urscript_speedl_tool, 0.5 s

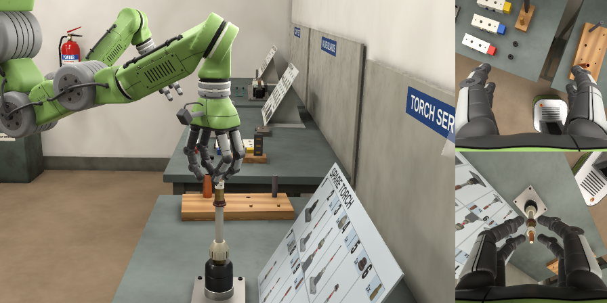R -24 306 969, 0 100 1, -78 -1 63, 21, tips 18 -18 147, 18 19 147, -18 19 147, -18 -18 146. L -189 267 1747, 44 89 14, 30 0 -95, 126, tips 18 74 147, 18 -74 147, -18 -74 147, -18 74 147. Base. Camera 1363, 0 26 97, 100 -1 0

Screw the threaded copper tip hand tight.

speedl(in_tool([-0.018, -0.031, 0.001, 0.00, 0.00, -2.13]), a=5) # right
rq_move(213) # right
set_thumb([0.000, 0.000, 0.000]) # right
set_index([0.000, 0.000, 0.000]) # right
set_middle([0.000, 0.000, 0.000]) # right
set_ring([0.000, 0.000, 0.000]) # right
speedl(in_tool([0.000, 0.000, 0.000, 0.00, 0.00, 0.00]), a=5) # left
rq_move(0) # left
set_thumb([0.000, 0.000, 0.000]) # left
set_index([0.000, 0.000, 0.000]) # left
set_middle([0.000, 0.000, 0.000]) # left
set_ring([0.000, 0.000, 0.000]) # left
set_base([0.000, 0.000, 0.000])
